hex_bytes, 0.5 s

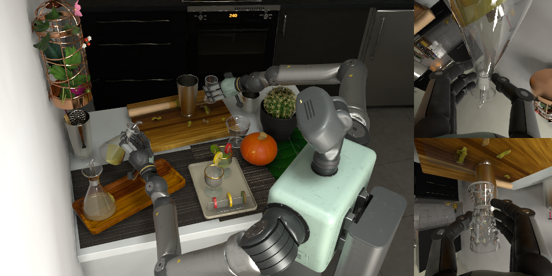R 37 1209 1675, -72 50 48, -55 0 -84, 32, tips 0 -25 145, 23 22 146, 0 25 147, -23 23 146. L -261 1185 1348, -47 -23 85, -65 -57 -51, 25, tips 0 24 145, 23 -25 147, 0 -19 146, -23 -20 147. Base. Camera 1403, 1 66 75, 100 -2 0

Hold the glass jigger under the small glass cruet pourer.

84EC7A6716D0807749DCF8008008008008008008008008008008008004A95F49018095FABECEB3800800800800800800800800800800800800800800800
